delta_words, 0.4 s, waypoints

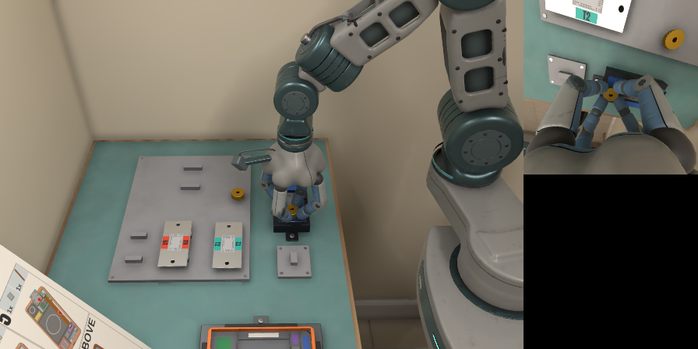R 52 709 677, 0 100 -1, 50 0 87, 20, tips 0 -19 157, 19 0 157, 0 20 157, -20 0 157. Base. Camera 761, 0 68 74, 100 1 0

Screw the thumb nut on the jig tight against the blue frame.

R right 0 cw 14 close 16t500510495i483500491m501484492r516500492 B500500500
